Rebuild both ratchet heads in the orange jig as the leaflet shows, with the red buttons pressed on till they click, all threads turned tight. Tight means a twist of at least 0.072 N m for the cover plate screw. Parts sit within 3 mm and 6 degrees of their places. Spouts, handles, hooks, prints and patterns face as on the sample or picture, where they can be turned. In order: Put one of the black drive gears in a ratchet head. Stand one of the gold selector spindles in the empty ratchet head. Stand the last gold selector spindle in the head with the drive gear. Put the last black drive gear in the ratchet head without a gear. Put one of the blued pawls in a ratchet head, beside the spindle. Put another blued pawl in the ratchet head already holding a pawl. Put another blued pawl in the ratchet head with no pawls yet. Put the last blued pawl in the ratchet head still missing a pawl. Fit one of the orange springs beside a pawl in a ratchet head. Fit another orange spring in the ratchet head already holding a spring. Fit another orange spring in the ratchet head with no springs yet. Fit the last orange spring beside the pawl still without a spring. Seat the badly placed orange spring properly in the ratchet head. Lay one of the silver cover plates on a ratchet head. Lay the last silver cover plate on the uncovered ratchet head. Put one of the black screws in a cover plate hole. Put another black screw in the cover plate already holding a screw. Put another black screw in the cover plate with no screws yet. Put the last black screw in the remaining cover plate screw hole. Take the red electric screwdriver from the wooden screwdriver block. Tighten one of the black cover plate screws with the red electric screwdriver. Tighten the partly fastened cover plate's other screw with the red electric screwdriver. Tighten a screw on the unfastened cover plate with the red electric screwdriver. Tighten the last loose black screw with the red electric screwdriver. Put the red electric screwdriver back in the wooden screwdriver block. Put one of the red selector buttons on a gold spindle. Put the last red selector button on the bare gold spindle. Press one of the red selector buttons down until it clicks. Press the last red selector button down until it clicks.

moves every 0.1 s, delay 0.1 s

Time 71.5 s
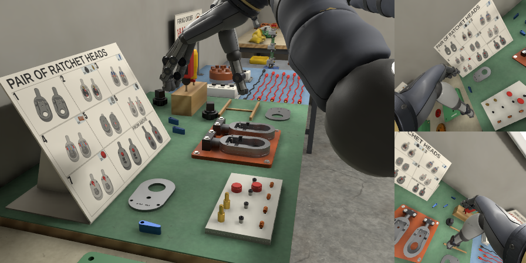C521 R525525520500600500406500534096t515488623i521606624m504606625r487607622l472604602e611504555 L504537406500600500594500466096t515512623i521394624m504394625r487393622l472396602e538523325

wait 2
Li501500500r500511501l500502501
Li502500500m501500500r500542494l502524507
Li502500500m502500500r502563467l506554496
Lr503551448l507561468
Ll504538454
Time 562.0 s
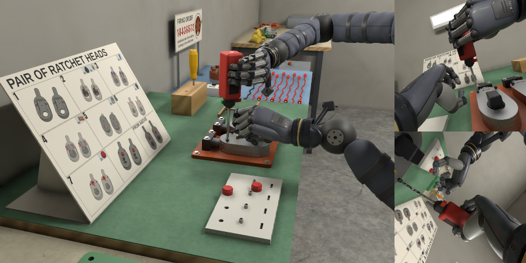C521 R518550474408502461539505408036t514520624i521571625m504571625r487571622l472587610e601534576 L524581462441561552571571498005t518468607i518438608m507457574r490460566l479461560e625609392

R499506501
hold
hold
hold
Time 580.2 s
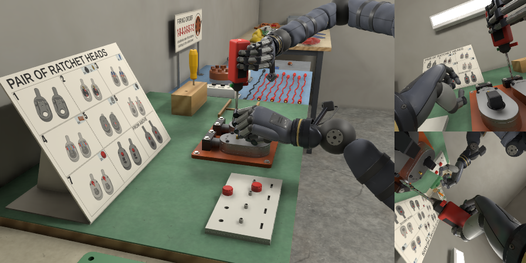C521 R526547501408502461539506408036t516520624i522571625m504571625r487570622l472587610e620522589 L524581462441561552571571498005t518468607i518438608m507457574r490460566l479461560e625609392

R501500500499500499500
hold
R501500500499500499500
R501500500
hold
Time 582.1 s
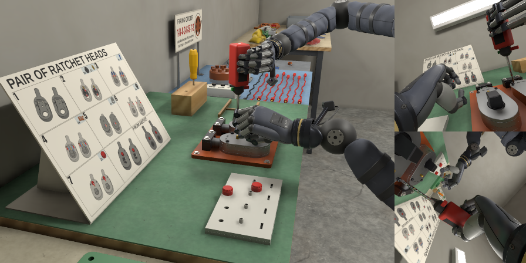C521 R526549500408502461539504408036t515520624i521571625m504571625r487570622l472587610e620525589 L524581462441561552571571498005t518468607i518438608m507457574r490460566l479461560e625609392

hold
hold
R500505502
hold
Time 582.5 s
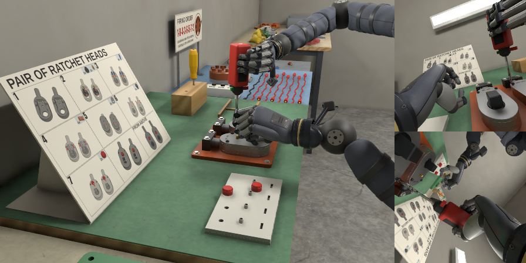C521 R526549501408502461539504408036t514520624i521571625m504571625r487571622l472587610e620525589 L524581462441561552571571498005t518468607i518438608m507457574r490460566l479461560e625609392

R500505501
hold
hold
hold
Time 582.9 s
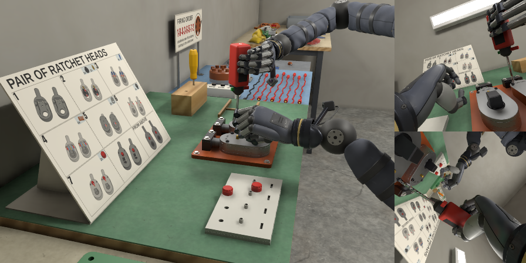C521 R526550501408502461539504408036t514520624i521571625m504571625r487571622l472587610e620525589 L524581462441561552571571498005t518468607i518438608m507457574r490460566l479461560e625609392

hold
hold
hold
R499506502
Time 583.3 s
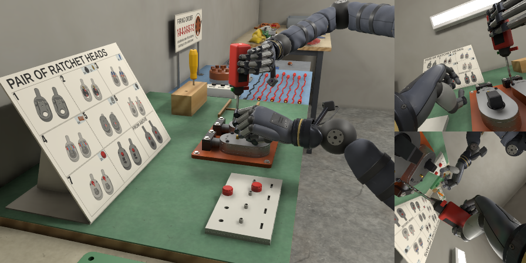C521 R526549500408502461539503408036t514520624i521571625m504571625r487570622l472587610e620525589 L524581462441561552571571498005t518468607i518438608m507457574r490460566l479461560e625609392

hold
R500506501
hold
Rt504543482
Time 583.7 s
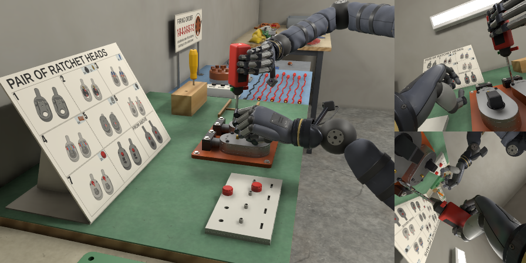C521 R526550501408502461539504408036t514520624i521571625m504571625r487571622l472587610e620525589 L524581462441561552571571498005t518468607i518438608m507457574r490460566l479461560e625609392

hold
hold
R499506502
hold
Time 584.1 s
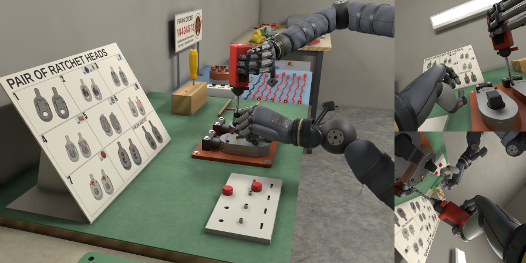C521 R526550501408501461539504408036t515520624i521571625m504571625r487570622l472587610e620525589 L524581462441561552571571498005t518468607i518438608m507457574r490460566l479461560e625609392

hold
R500506501
hold
hold
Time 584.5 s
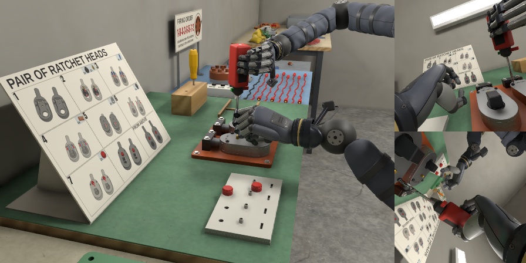C521 R526550501408502461539504408036t514520624i521571625m504571625r487571622l472587610e620525589 L524581462441561552571571498005t518468607i518438608m507457574r490460566l479461560e625609392

hold
hold
hold
hold
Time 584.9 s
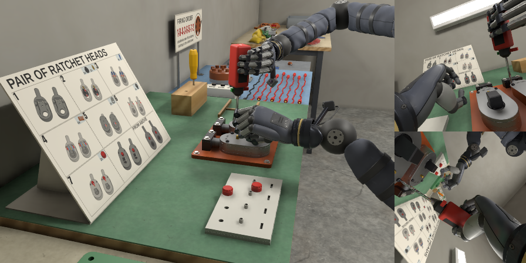C521 R526550501408501461539504408036t514520624i521571625m504571625r487570622l472587610e620525589 L524581462441561552571571498005t518468607i518438608m507457574r490460566l479461560e625609392

hold
R500506501
hold
Rt505543482
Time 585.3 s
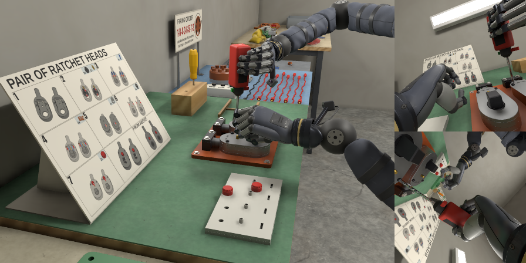C521 R526550500408502461539504408036t514520624i521571625m504571625r487571622l472587610e620525589 L525581462441561552571571498005t518468607i518438608m507457574r490460566l479461560e625609392

hold
hold
R499506502
hold
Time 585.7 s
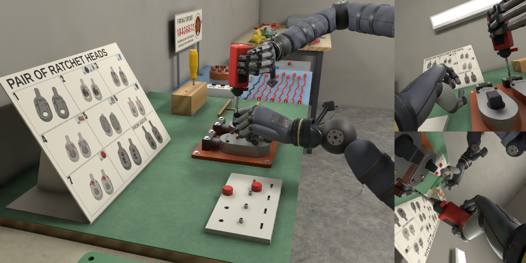C521 R526550501408501461539504408036t515520624i521571625m504571625r487571622l472587610e620525589 L524581462441561552571571498005t518468607i518438608m507457574r490460566l479461560e625609392

hold
hold
hold
R500506501500500499500
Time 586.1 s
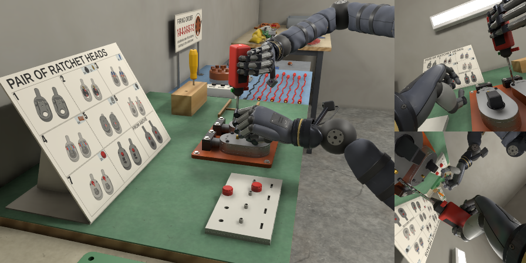C521 R526550501408502461539504408036t515520624i521571625m504571625r487571622l472587610e620525589 L524581462441561552571571498005t518468607i518438608m507457574r490460566l479461560e625609392

hold
hold
hold
hold
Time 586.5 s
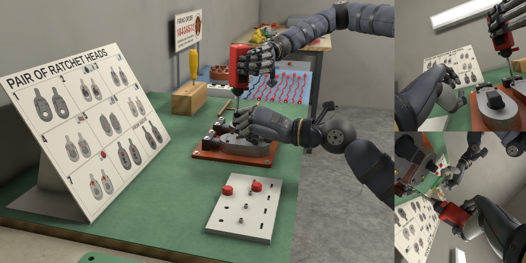C521 R526550501408501461539504408036t514520624i521571625m504571625r487571622l472587610e620526589 L525581462441561552571571498005t518468607i518438608m507457574r490460566l479461560e625609392

hold
hold
hold
hold
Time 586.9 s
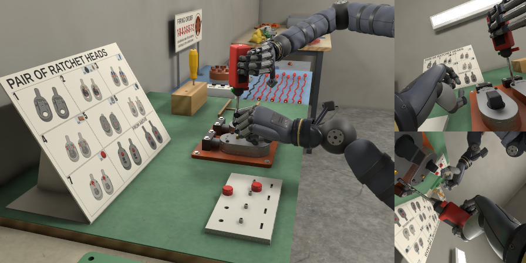C521 R526550501408501461539504408036t514520624i521571625m504571625r487571622l472587610e620526589 L525581462441561552571571498005t518468607i518438608m507457574r490460566l479461560e625609392

hold
hold
hold
hold
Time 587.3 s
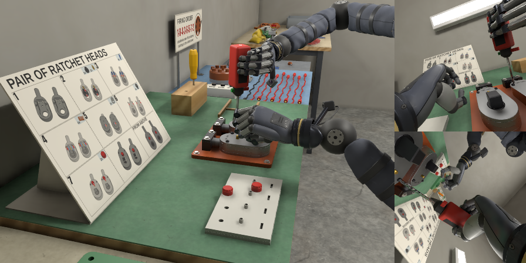C521 R526550501408501461539504408036t514520624i521571625m504571625r487571622l472587610e620526589 L525581462441561552571571498005t518468607i518438608m507457574r490460566l479461560e625609392

hold
hold
hold
hold
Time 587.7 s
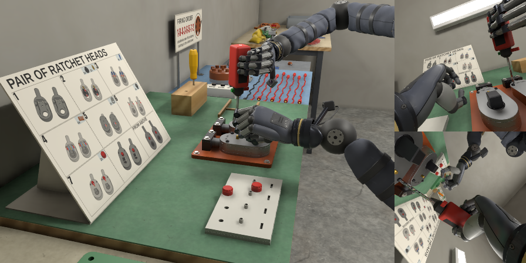C521 R526550501408501461539504408036t514520624i521571625m504571625r487571622l472587610e620526589 L525581462441561552571571498005t518468607i518438608m507457574r490460566l479461560e625609392

Rt506543482r500492498
hold
hold
hold
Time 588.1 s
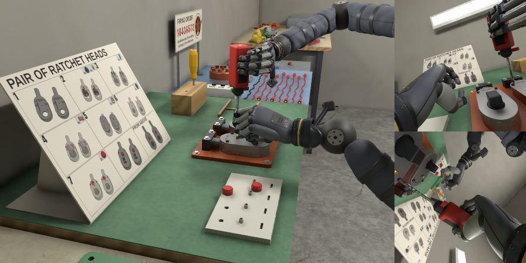C521 R526550501408501461539504408036t515520624i521571625m504571625r487571622l472587610e620526589 L525581462441561552571571498005t518468607i518438608m507457574r490460566l479461560e625609392

hold
hold
hold
R499504501
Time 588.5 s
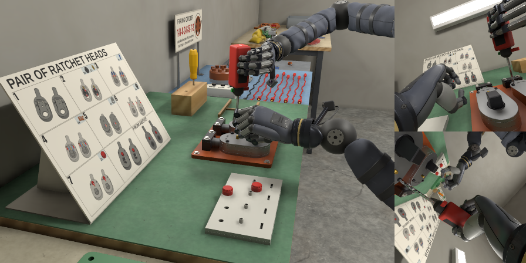C521 R526550501408501461539504408036t515520624i521571625m504571625r487571622l472587610e620526589 L525581462441561552571571498005t518468607i518438608m507457574r490460566l479461560e625609392

R500500501
R500497500
R500493500
R500490500
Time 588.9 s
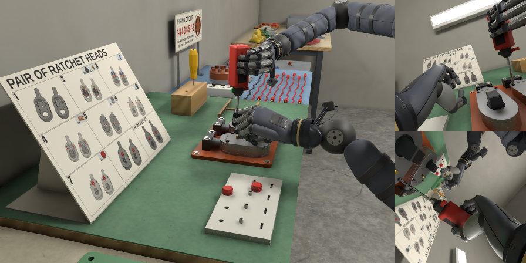C521 R526550501408503461539504408036t517520624i522571625m504571625r487570622l472587610e620524589 L524582462441561552571570498005t518468607i518438608m507457574r490460566l479461560e625609392

R501491500
R501495499
hold
R500499500
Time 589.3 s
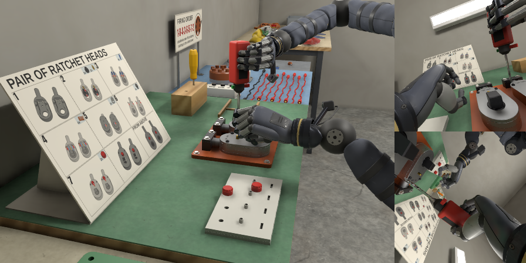C521 R526547501408502461539504408035t519520624i522571625m504570625r487569622l472587610e620523589 L524581462441561552571571498005t518468607i518438608m507457574r490460566l479461560e625609392

Rt500543482m500490497
hold
hold
R500499500501500500500
R500499500502500500500
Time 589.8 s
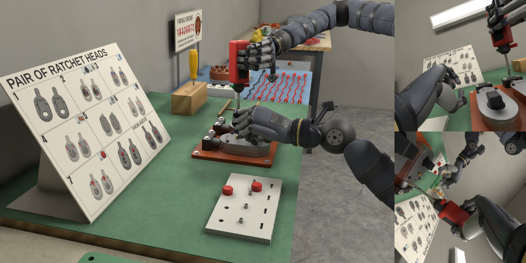C521 R526547501408503461539504408035t518520624i522571625m504570625r487569622l472587610e620523589 L524581462441561552571570498005t518468607i518438608m507457574r490460566l479461560e625609392

R501499500503500501500t499543482
R501499500504500502500
R501499500504500502500
R501499499503500501500
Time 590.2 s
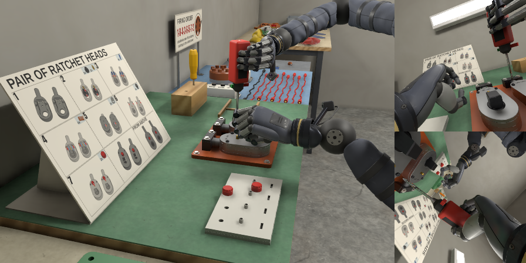C521 R526547501408502461539510408036t517520624i522571625m504571625r487569622l472587610e621521589 L524581462441561552571570498005t518468607i518438608m507457574r490460566l479461560e625609392

hold
hold
Rt499543482r501493498
R500499500
hold
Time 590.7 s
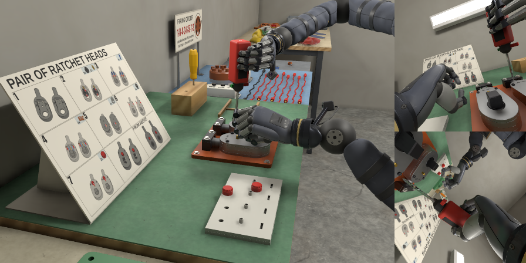C521 R526547501408503462539511408036t517520624i522571625m504571625r488570622l472587610e620520589 L524581462441561552571570498005t518468607i518438608m507457574r490460566l479461560e625609392

hold
R501500500499500499500
R501500500498500499500
R500500501497500499500
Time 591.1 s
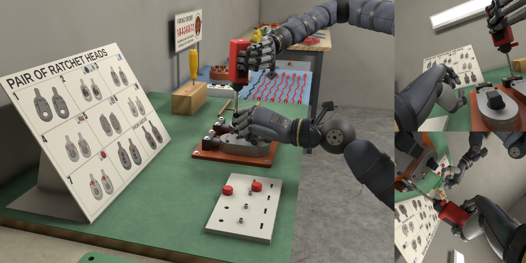C521 R526547501408503461539509408036t517520624i522571625m504571625r488570622l472587610e621520589 L524581462441561552571570498005t518468607i518438608m507457574r490460566l479461560e625609392

R500500501497500499500
Rt499543482m501489497r501493498
hold
hold
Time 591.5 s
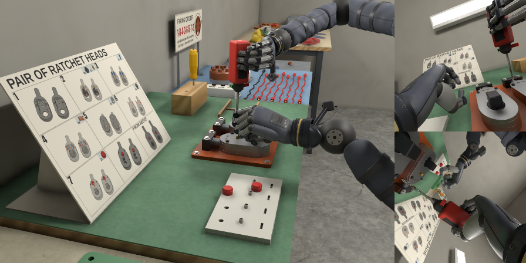C521 R526547501408503461539506408036t516520624i522571625m504571625r488570622l472587610e621522589 L524581462441561552571570498005t518468607i518438608m507457574r490460566l479461560e625609392

R500501499
R500502499
R500504499500500499500
R501505500
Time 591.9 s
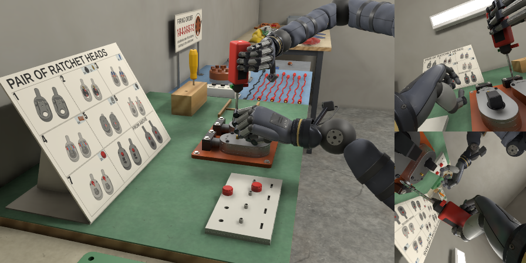C521 R526548501408503461539506408036t515521624i522571625m505571625r488571622l472587610e620522589 L524581462441561552571570498005t518468607i518438608m507457574r490460566l479461560e625609392

R501505500
R500504500
R500502500
hold
